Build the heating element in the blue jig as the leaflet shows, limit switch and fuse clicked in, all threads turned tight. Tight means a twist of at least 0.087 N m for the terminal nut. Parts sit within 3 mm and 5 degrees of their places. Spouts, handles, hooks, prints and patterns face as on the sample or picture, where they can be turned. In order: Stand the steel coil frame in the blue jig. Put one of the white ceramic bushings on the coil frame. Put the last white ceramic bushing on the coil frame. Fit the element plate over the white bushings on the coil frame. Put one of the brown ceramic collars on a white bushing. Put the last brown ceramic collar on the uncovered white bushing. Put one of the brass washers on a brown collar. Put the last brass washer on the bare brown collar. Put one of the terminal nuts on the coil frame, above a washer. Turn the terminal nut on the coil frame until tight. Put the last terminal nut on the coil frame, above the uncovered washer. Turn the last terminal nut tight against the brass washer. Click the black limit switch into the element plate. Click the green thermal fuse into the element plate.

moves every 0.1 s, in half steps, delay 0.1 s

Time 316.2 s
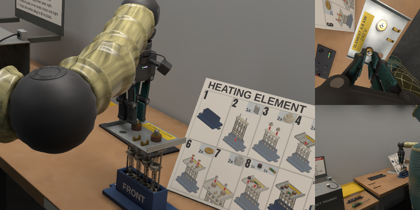C520 R495606533501600501439501421017e470563416

R493498484501400498500e493506484
R496496483500400500500e495510485
R501500484500400500500e496508488
R504502486500400500500e496508488
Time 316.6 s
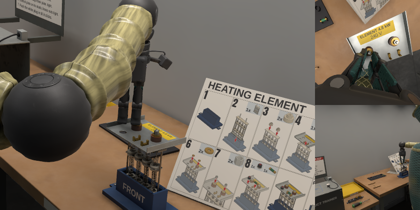C520 R494606529500600501519501402017e469564412

R506500487500402500500e496506491
R507500488501402498500e497506493
R511498490501404498500e497502493
R511498493500404500500e500502500
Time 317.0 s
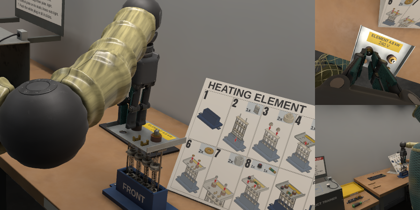C520 R496606526499600501580501440017e468566411

R512498496500404500500e502506504
R514500500501404498500e502506504
R516500501501404498500e503504507
R515500502501402498500e503506507
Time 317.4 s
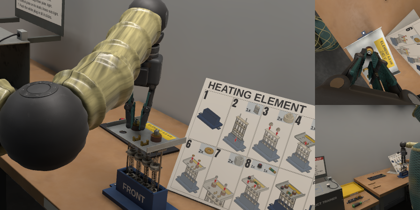C520 R499606525499600500600501508017e468567411

R513500506501400498500e504502509
R511500509500400500500e506502513
R511498512498400499500e509504520
R510500514501400498500e506504513
